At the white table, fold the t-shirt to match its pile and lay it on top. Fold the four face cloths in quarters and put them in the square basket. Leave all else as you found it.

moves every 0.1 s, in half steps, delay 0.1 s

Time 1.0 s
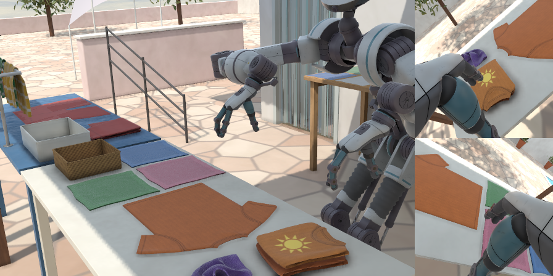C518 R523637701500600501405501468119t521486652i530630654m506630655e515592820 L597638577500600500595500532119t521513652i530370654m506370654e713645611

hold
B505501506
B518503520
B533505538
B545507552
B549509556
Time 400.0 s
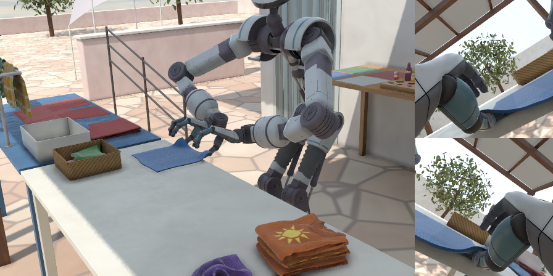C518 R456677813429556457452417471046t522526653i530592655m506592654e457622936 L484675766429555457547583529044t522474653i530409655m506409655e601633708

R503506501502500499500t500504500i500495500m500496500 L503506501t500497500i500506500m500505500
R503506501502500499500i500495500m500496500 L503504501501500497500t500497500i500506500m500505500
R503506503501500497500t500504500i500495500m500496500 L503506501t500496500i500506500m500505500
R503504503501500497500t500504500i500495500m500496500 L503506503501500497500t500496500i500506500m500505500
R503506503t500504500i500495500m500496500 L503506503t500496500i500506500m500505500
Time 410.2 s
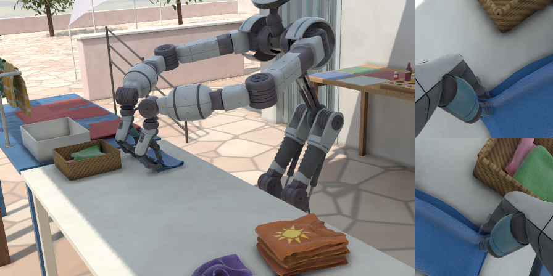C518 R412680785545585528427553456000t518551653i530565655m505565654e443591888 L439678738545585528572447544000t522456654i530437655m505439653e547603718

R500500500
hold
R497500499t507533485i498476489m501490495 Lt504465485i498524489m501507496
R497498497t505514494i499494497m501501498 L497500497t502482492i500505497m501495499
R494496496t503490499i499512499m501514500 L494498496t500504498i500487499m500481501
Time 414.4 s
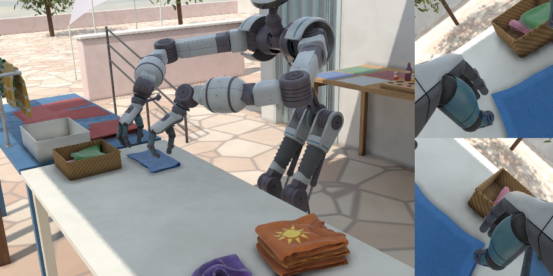C518 R410667782503600504433505426044t522526653i530590654m506590654e442584911 L450661734492600500585507552041t522473653i530411655m506411655e586600698

R518492492496466502500 L577496535494502526500e589518485
R515496489496466502500i500503500 L569504541494502526500e581526492
R519498488496466502500 L567506546494502528500e576530496
R522494486498466501500 L570504549494504528500e574530501
R524496486497466499500 L571508551494504528500e571532503
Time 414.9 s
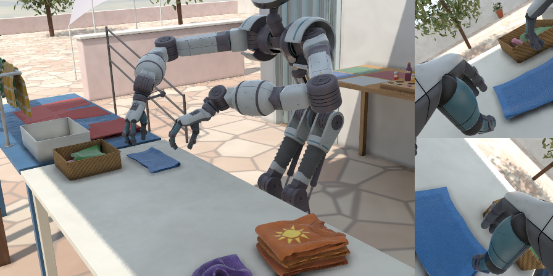C518 R416665779500600501460501408060t521518653i530598654m506598654e442583912 L469660743466594494581533549056t521480653i530404655m505403655e608606696

R522494484497466499500 L568506548494504528500
R521504487500466500500 L563510547494506526500
R518500486498466501500 L559510547494506526500
R518502486497466499500 L556516550494506526500e549534514
R521502487499468498500 L555520555494506526500e540536518
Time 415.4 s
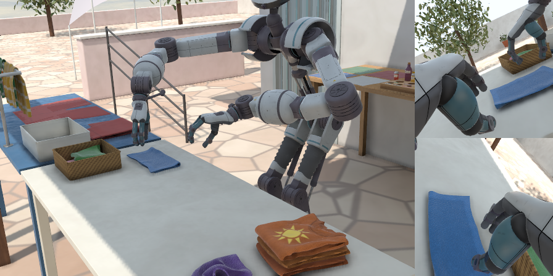C518 R422665774500600499495499400060t521518653i530598654m506598654e442586909 L487662757441580490570557542056t521480653i530404655m505403655e624615699

R519504488500470500500 L553524558494506526500e534542520
R517506489498470501500 L547530561495506524500e527548523
R515508489500470500500 L538536560494506522500e516550524
R515508489499470498500 L529536555494506522500
R512508488499472498500 L517538547494506518500
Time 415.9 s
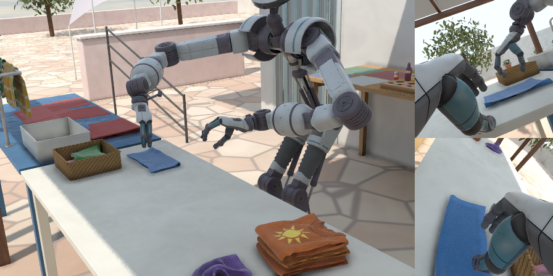C518 R427666772500600499521499402060t521518653i530598654m506598654e443591904 L497668771426566489559573536056t521480653i530404655m505403655e630628705

R513510490500474500500 L508538540495504515500
R512508488500476500500e502510473 L500538532496504512500
R513510490500478500500 L494540526498504510500
R511512491500478500500 L490540524497502508500
R510514492502480499500 L490542522498502505500e477532518
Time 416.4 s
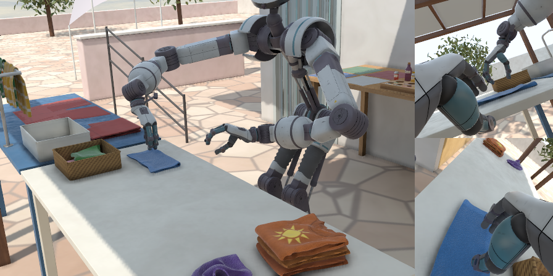C518 R430668769501600498543498410060t521518653i530598654m506598654e443596898 L497678780418556489551581531056t521480653i530404655m506403655e628639711

R508512492502482499500 L490540522498502505500e476528516
R506510493500486500500 L490534517
R507506495500492500500 L496522510
R502504499 L499508503500500500500
hold
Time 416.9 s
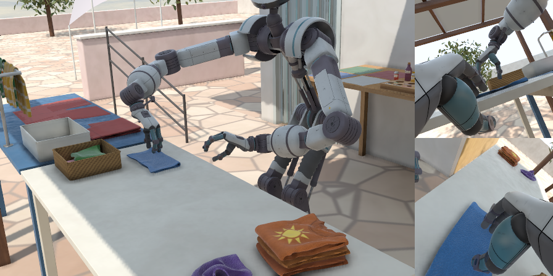C518 R432671767501600498555498416060t521518653i530598654m506598654e444598893 L495686784416553489548583529056t521480653i530404655m506403655e624644714

hold
hold
hold
R498502501
L498500501
R498502501
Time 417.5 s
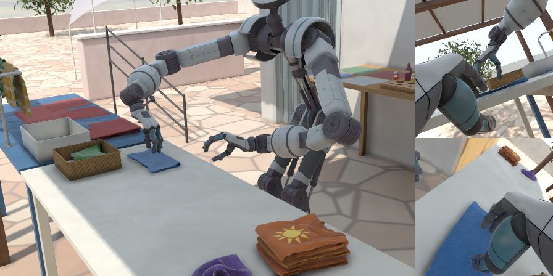C518 R432671767501600498555498416060t521518653i530598654m506598654e444598893 L495686784416553489548583529056t521480653i530404655m506403655e624644714

hold
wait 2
R500508500
R500518500
R500526500
R498528501
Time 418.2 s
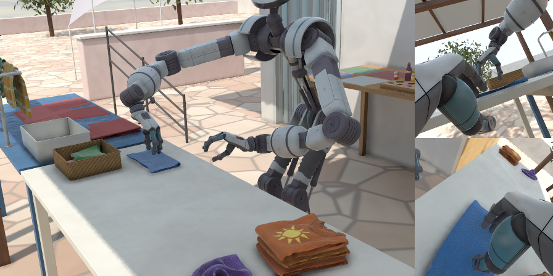C518 R432675767501600499555498416060t521518653i530598654m506598654e445600893 L494686784416553489548583529056t521480653i530404655m506403655e624644714

R498530501e502508495
R500530500
R500526500
R500522500
R500510500
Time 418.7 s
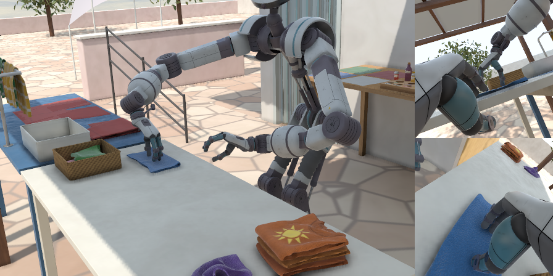C518 R432682767502600499555498416060t521518653i530598654m506598654e445603892 L494686784416553489548583529056t521480653i530404655m506403655e624644714

hold
Rm500500501
hold
Rt500500501
Ri500500501
hold
R500506500500504500500
R502506499500510500500m500501500
